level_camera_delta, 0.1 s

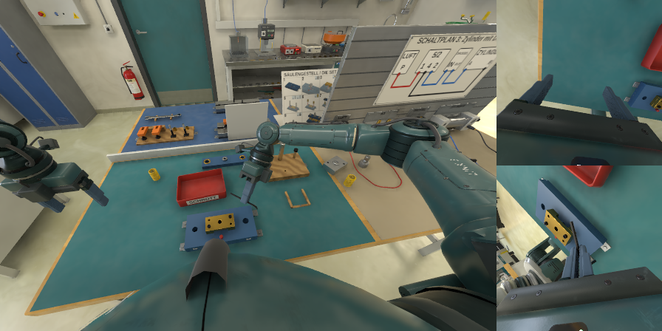R -8 434 289, -33 82 -48, 41 58 71, 4. L -429 369 230, 0 100 0, 98 0 17, 95. Base. Head -10 45. Camera 520, 0 71 71, 100 0 0

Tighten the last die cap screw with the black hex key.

R541514508525483487496 L500500500500500500500 B500500500
